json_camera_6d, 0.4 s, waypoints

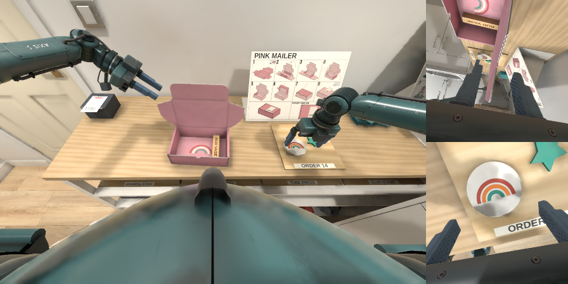R 344 5 591, 1 54 84, 100 4 -3, 109. L -193 -172 525, 76 43 49, 7 -80 60, 40. Base. Head 0 53. Camera 1373, 0 -61 -80
{"right": {"position": [0.344, 0.005, 0.591], "rotation": [0.050, -0.839, 0.542, 0.999, 0.038, -0.034], "gripper": 0.109}, "left": {"position": [-0.193, -0.172, 0.525], "rotation": [-0.647, 0.426, 0.633, 0.066, -0.795, 0.602], "gripper": 0.040}, "base": [0.000, 0.000, 0.000], "head": [-0.002, 0.921]}

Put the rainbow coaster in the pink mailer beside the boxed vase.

{"right": {"position": [0.345, 0.015, 0.648], "rotation": [0.051, -0.833, 0.551, 0.999, 0.039, -0.034], "gripper": 0.109}, "left": {"position": [-0.193, -0.173, 0.526], "rotation": [-0.647, 0.426, 0.633, 0.066, -0.795, 0.603], "gripper": 0.040}, "base": [0.000, 0.000, 0.000], "head": [-0.003, 0.920]}
